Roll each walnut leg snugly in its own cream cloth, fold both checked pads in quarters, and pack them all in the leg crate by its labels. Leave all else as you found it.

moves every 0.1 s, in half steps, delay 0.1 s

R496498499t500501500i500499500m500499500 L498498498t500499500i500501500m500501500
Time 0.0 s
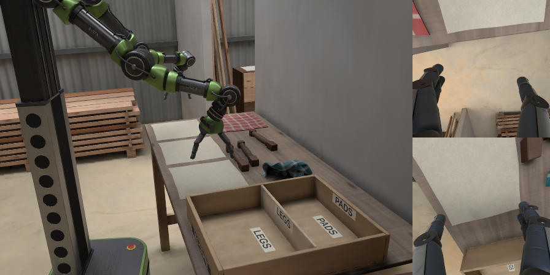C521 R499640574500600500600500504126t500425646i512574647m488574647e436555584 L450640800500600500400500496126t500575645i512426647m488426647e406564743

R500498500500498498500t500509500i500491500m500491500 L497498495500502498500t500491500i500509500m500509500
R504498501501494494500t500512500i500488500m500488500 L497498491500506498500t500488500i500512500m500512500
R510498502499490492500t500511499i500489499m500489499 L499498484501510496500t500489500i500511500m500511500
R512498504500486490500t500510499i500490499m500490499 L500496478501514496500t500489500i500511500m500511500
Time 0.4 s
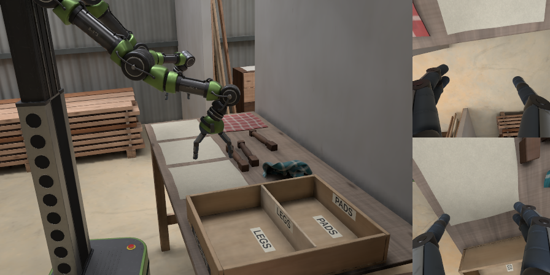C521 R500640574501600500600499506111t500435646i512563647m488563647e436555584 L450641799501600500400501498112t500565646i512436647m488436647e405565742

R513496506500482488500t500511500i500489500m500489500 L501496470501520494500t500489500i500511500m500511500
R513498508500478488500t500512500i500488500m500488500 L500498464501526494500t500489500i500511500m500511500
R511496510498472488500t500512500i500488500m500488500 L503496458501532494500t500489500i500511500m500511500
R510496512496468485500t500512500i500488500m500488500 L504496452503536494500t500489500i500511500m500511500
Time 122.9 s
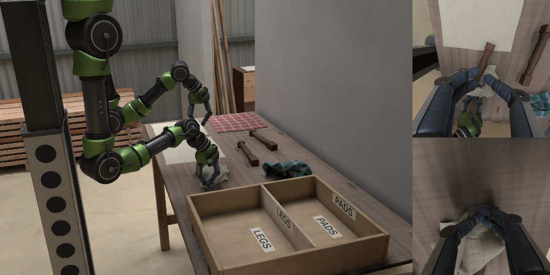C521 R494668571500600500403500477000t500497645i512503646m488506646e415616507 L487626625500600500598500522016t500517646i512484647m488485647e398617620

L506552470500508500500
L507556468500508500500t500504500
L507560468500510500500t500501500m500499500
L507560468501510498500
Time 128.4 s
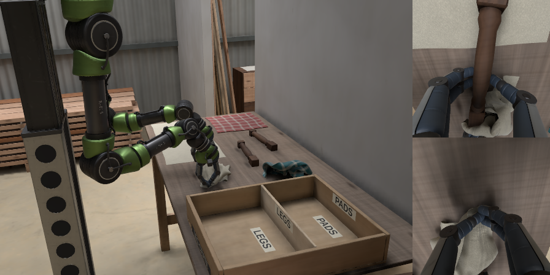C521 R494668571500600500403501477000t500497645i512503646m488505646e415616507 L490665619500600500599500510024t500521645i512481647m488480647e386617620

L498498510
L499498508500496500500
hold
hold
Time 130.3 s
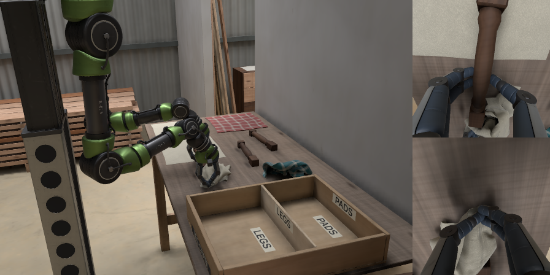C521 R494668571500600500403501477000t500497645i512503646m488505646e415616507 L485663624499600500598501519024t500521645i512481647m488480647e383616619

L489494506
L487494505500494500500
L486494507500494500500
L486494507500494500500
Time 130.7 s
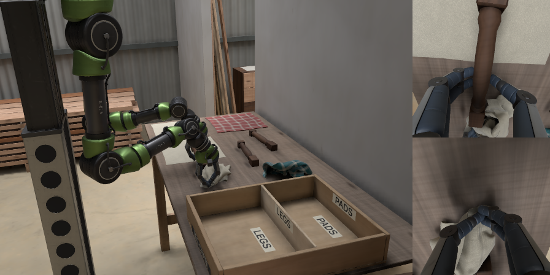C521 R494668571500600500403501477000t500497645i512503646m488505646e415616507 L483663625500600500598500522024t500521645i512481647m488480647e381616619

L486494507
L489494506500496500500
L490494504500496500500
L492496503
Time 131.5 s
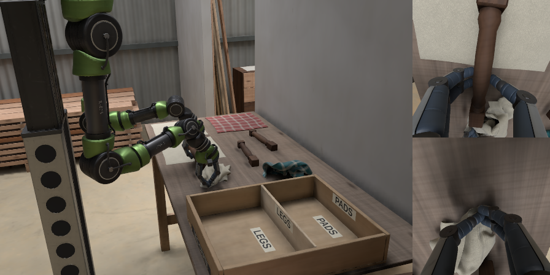C521 R494668571500600500403501477000t500497645i512503646m488505646e415616507 L481661627500600500597500526024t500521645i512481647m488480647e378616619

R497494497500500500500t500501499i500498500m500500499
R496486494t500492501i500508501m500508501
R495468491t500481501i500518501m500516501
R492452488t500479501i500518500m500518501
R490444483500502500500i500515500
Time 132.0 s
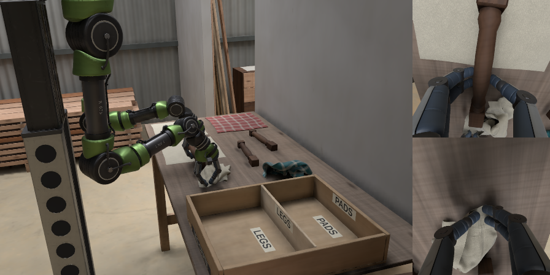C521 R494665570500600500403500477012t500485646i512514647m488515647e414616506 L481661627500600500597500526024t500521645i512481647m488480647e378616619

R488446478500506500500
R487450469500508500500
R484454461500508500500
R478458452500508500500
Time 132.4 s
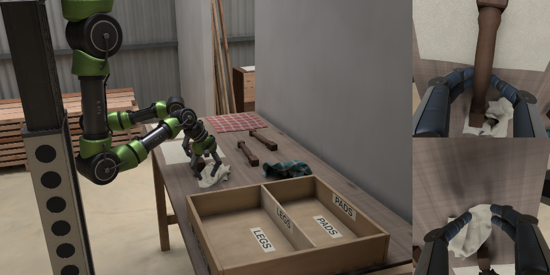C521 R492656566500600501402501480033t500474646i512524647m488525647e413616505 L481661627500600500597500526024t500521645i512481647m488480647e378616619

R475462444500508500500
R470468436497508501500
R472472432498508499500
R474480442500506500500
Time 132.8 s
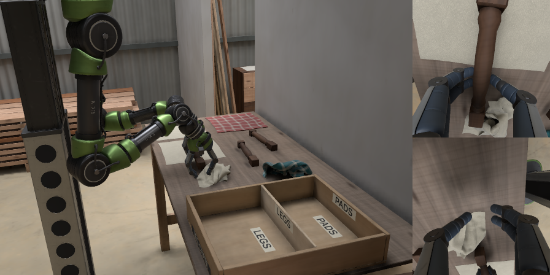C521 R488650557500600500401500485033t500474646i512525647m488525647e407615501 L481661627500600500597500526024t500521645i512481647m488480647e378616619

R478488452500506500500
hold
R493498486
hold
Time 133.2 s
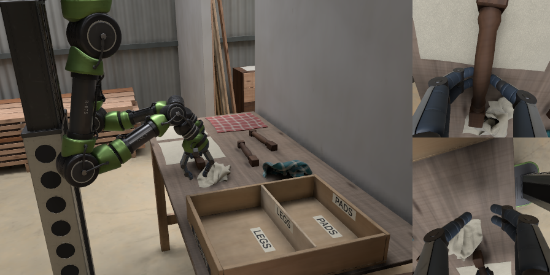C521 R485648550500600501401501488033t500474646i512525647m488525647e400613497 L481661627500600500597500526024t500521645i512481647m488480647e378616619

hold
hold
B500503500
B500510500
B500521500
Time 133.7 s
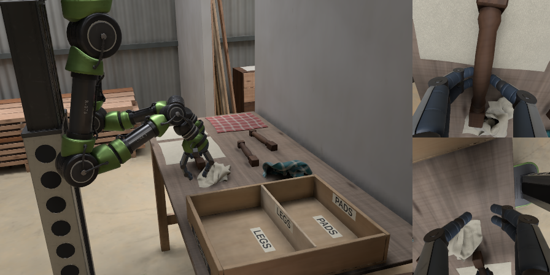C521 R485648549500600500401500488033t500474646i512525647m488525647e400613498 L481661627500600500597500526024t500521645i512481647m488480647e378616619

B500532499
B500542499
B500550499
B500556499
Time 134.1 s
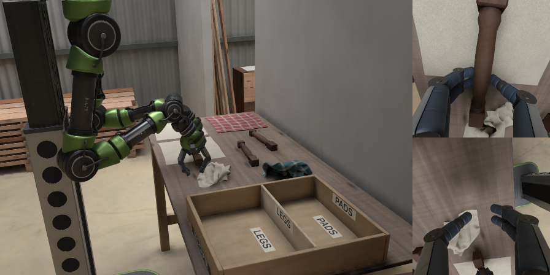C521 R482648561500600500401500488033t500474646i512525647m488525647e397613510 L477661639500600500597500525024t500521645i512481647m488480647e375616632

B500560499
B500563499
B500563499
B500561499
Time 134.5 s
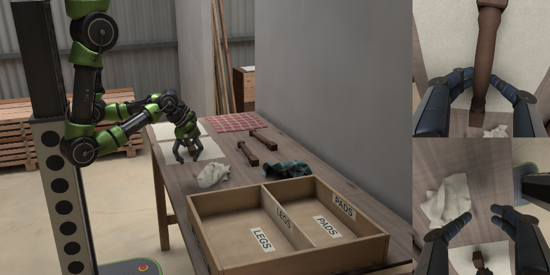C521 R475648587500600500401500488033t500474646i512525647m488525647e389613535 L471661665500600500597500525024t500521645i512481647m488480647e368616657

B500558499
B500553499
B500546499
B500537500
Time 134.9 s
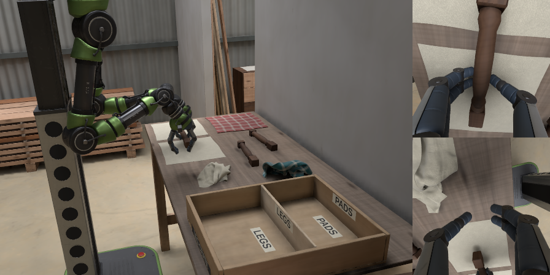C521 R468648612500600500401500489033t500474646i512525647m488525647e382613560 L464662690500600500597500525024t500521645i512481647m488480647e361616682

B500527500
B500516500
hold
hold
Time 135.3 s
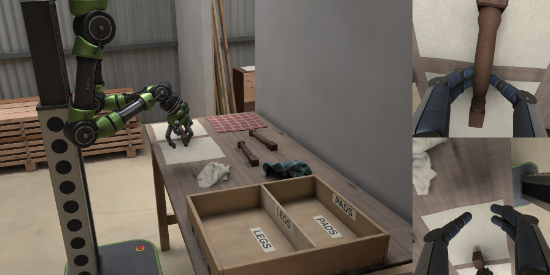C521 R464648625500600500401500489033t500474646i512525647m488525647e379613573 L461662703500600500597500525024t500521645i512481647m488480647e358616694

hold
hold
hold
hold
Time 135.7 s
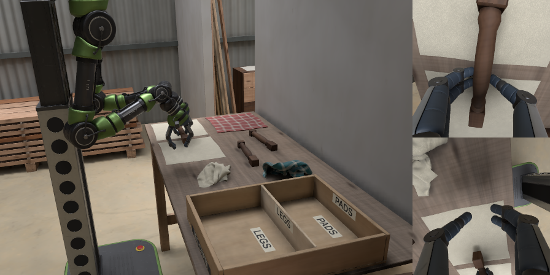C521 R465648623500600500401500489033t500474646i512525647m488525647e379613572 L461661701500600500597500525024t500521645i512481647m488480647e358616694

L500498494
L507496481
L515496463
L520496450
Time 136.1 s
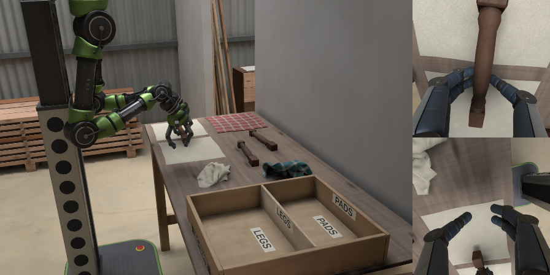C521 R465648624500600500401500489033t500474646i512525647m488525647e379613573 L461661701500600500597500525024t500521645i512481647m488480647e359616695

L524496441
L528496436
L527496433498498499500
L529496432
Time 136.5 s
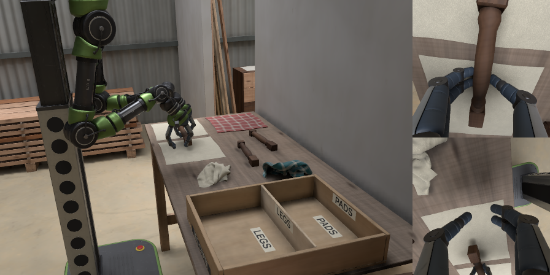C521 R465648624500600500401500489033t500474646i512525647m488525647e379613572 L465661692500600500597500525024t500521645i512481647m488480647e363616696

L527498431
L529496432
L528500429
L531500428
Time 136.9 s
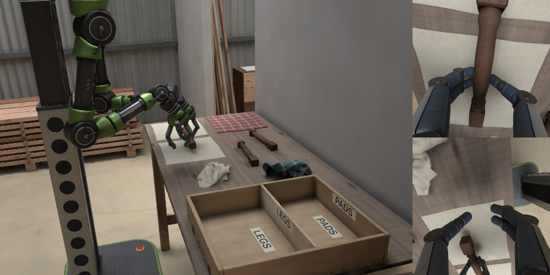C521 R465648624500600500401500489033t500474646i512525647m488525647e379613572 L470661681500600500597500526024t500521645i512481647m488480647e370617695

L527506433
L522512444
L513518462
L506520479
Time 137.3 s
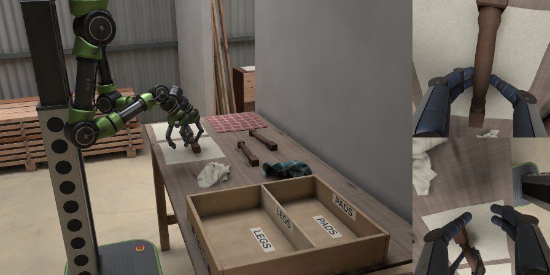C521 R465648624500600500401500489033t500474646i512525647m488525647e379613572 L475662669500600500597500526024t500521645i512481647m488480647e377617693

L501514492
hold
hold
hold
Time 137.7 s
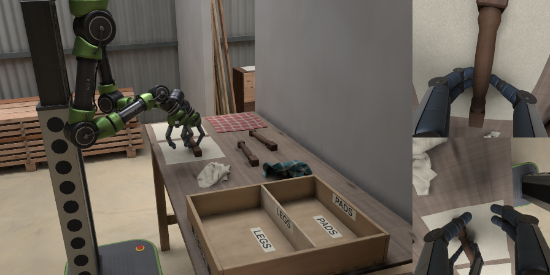C521 R465648624500600500401500489033t500474646i512525647m488525647e379613572 L476665667500600500597500526024t500521645i512481647m488480647e379617692

L499500497
L499500493500498500500
L499502491
L499502491
L499502491
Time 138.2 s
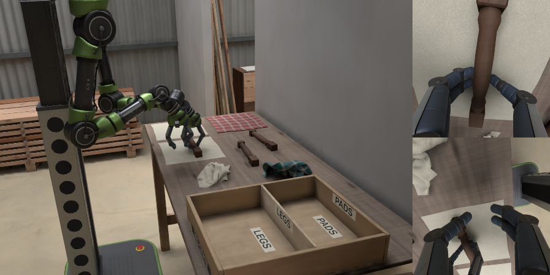C521 R465648624500600500401500489033t500474646i512525647m488525647e379613572 L477665666500600499596500526024t500521645i512481647m488480647e379616692

L501502492
hold
L499500497501498498500
L498498499
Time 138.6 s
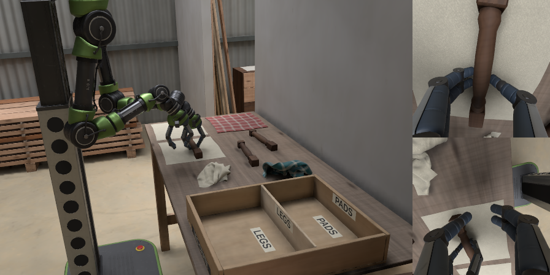C521 R465648624500600500401500489033t500474646i512525647m488525647e379613572 L477666665500600500596500527024t500521645i512481647m488480647e380616692

hold
L498498499500500500500
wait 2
Lt500491497i500508498m500508498
Lt500499500i500501500m500501500
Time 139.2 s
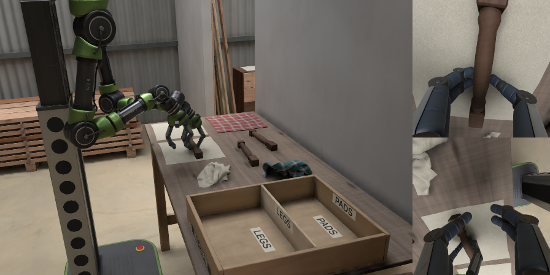C521 R465648624500600500401500489033t500474646i512525647m488525647e379613572 L477666664500600500596500527024t500521645i512481647m488480647e380616692

Lt500502500i500499500m500499500
Lt500503500i500497500m500497500
Lt500503500i500496500m500496500
Lt500507500i500492500m500492500
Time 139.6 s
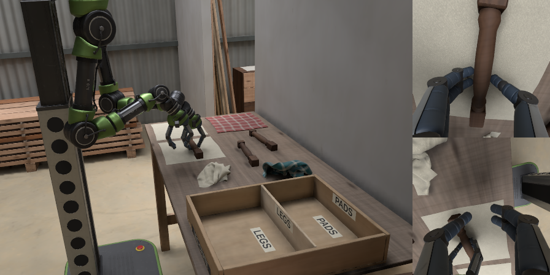C521 R465648624500600500401500489033t500474646i512525647m488525647e379613572 L477666664500600500596500527030t500525645i512478647m488478647e380616692

Lt500505500m500493499
Li500495499m500496499
hold
hold
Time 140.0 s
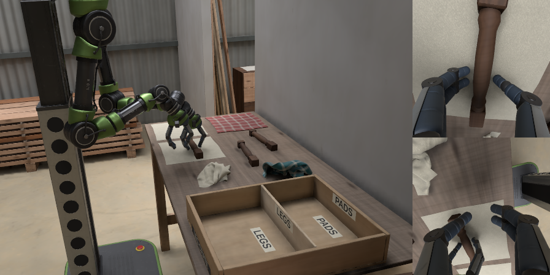C521 R465648624500600500401500489033t500474646i512525647m488525647e379613572 L477666664500600500596500527042t500530645i512471647m488471647e380616692

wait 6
L496498500
hold
hold
hold
R497500503t500499500i500501500m500501500 L497492501t500497500i500503500m500503500
R494500504 L497486501t500496500
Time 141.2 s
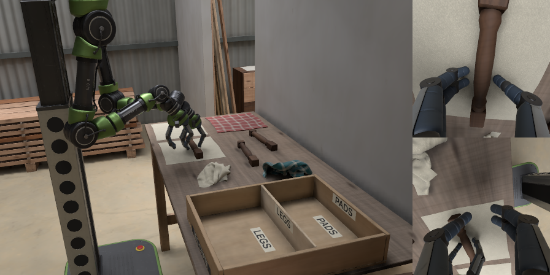C521 R465648624500600500401500489033t500474646i512525647m488525647e379613572 L477666664500600500596500527042t500530645i512471646m488471647e380616692

R491502507500498500500t500499500i500501500 L497478501t500498500
R490502509500496500500 L497470501t500495499i500503499m500504499
R487504512500496500500 L496464500t500500501i500501500m500501500
R485506516500496500500 L495462502500502500500t500501500m500499500
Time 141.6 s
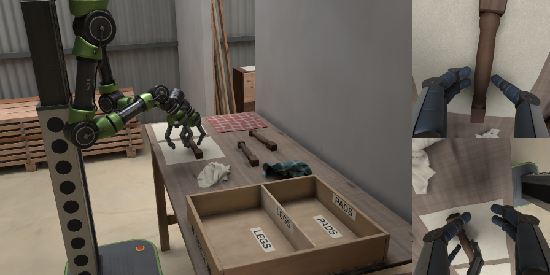C521 R464648625500600500401500488035t500473646i512526647m488526647e379613572 L477663665500600500596500527035t500526645i512474646m488475646e380616692

R482508519500494500500 L489468506
R481510520500494500500 L483476510t500501500
R481510520500494500500 L471482514
R482512519500494500500 L461486521
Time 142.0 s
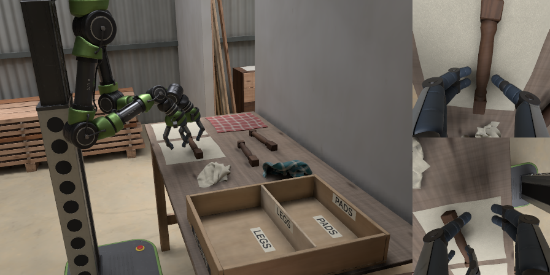C521 R461650627500600500401500485035t500473646i512526647m488526647e380613570 L475658665500600500596500526036t500527645i512474646m488474646e379616692

R484512519500494500500 L451488526
R484514519500494500500 L445490530
R484514519500494500500 L441492530
R482516519500494500500 L441494528
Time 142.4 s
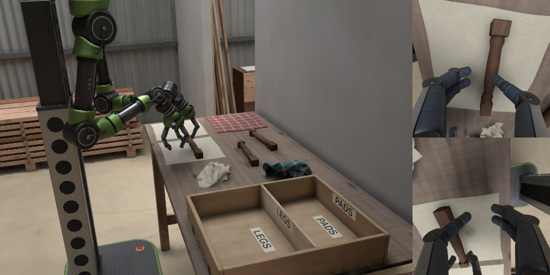C521 R459652631500600500402500481035t500473646i512526647m488526647e381613569 L468656669500600500596500526036t500527646i512474646m488474646e372617695

R482516519500494500500 L442498526
R482518519500494500500 L444500523
R484520517500494500500 L442504520
R487520516 L443506518
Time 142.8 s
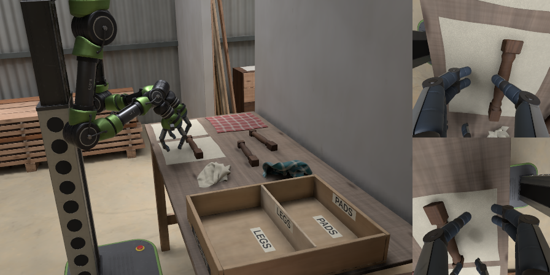C521 R456655634500600500402500478035t500473646i512526647m488526647e382612567 L459655674500600500596500526036t500527646i512474646m488474646e362616698

R488522514500494500500 L441510517
R489522511 L444514516
R492524510500496500500 L448518516
R493524506 L456522513
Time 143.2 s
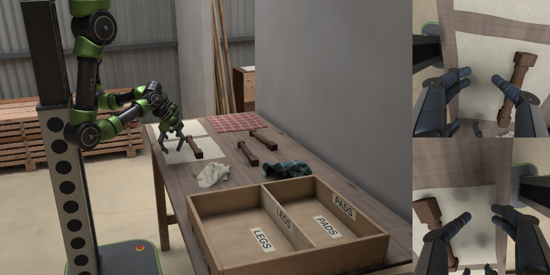C521 R454659636500600499403500475035t500473646i512526647m488526647e383612566 L450657677500600500596500526036t500527646i512474646m488474646e353614702

R496524505 L466524510
R497522503 L475526507
R499520502 L485528505
R497518501 L490530503
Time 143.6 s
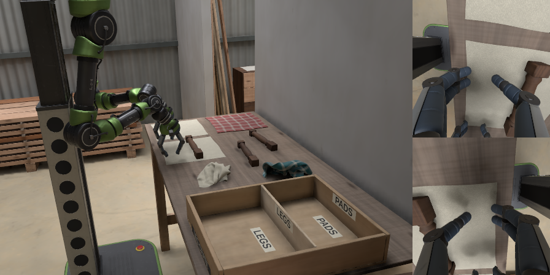C521 R454663637500600499403500474035t500473646i512526647m488526647e383612566 L443661679500600500596500526036t500527646i512474646m488474646e346613705

R498514499 L495526502
R498512499 L497522501
hold
L498506499
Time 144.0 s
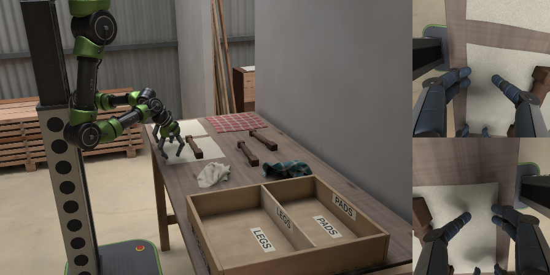C521 R453665638500600499403500474035t500473646i512526647m488526647e383612566 L442665679500600500596500526036t500527646i512474646m488474646e345612705

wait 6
R500500500
hold
hold
R500502500 L502502501
R499504497 L502506501
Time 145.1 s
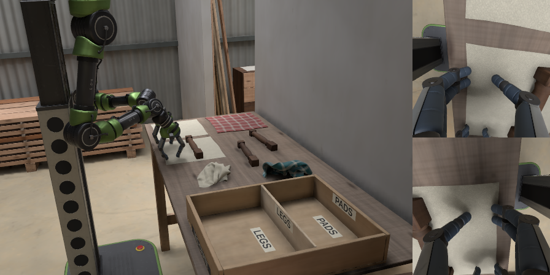C521 R454666638500600499403500474035t500473646i512526647m488526647e383612566 L442666679500600500596500526036t500527646i512474646m488474646e345612705

R499506497 L504508501
R498508499503500499500 L504508501
R498506499
hold
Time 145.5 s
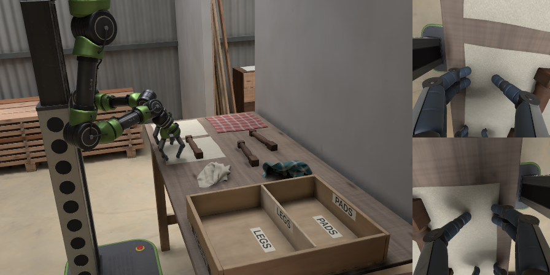C521 R454667637500600500403500474035t500473646i512526647m488526647e383612566 L443667679500600500596500526036t500527646i512474646m488474646e345612705

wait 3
R500502500i500501500 L498502499
L498504499
L498506499
R498504499
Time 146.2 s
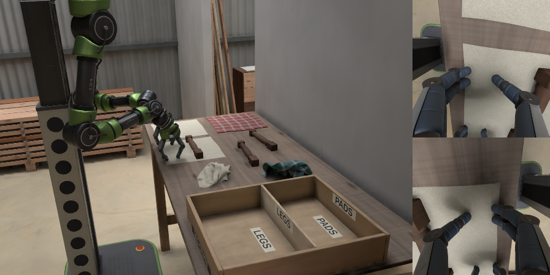C521 R454667637500600501403501474036t500473646i512526647m488526647e382612565 L443668679500600500596500526036t500527645i512474646m488474646e345612705

L498506499
hold
Rm500501500 Lm500500501
Rt500499499 Li500499501
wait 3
Rt500503500i500497500m500497500 Lt500496500i500503500m500504500
Ri500496500m500496500 Lt500495500i500505500m500505500
R500502500t500504501 L500504500t500495500m500505500
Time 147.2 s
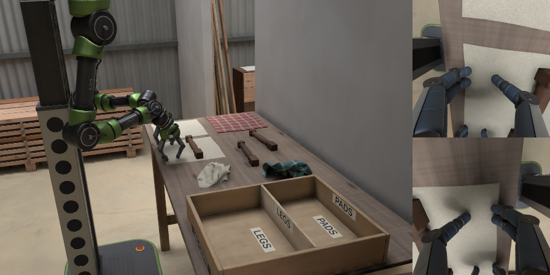C521 R453668637500600501403500474034t500474645i512524646m488525646e382612565 L443668679500600500596500526033t500526645i512476646m488476646e345612705

Rt500504501i500496501m500496501 Lt500495500i500504500m500505500
Ri500496501m500496501 Lt500495500i500504500m500505500
R500504500t500505500i500495500m500496500 L498504499t500495500i500504500
Rt500506500i500495500m500495500 Lt500495500i500504500m500504500
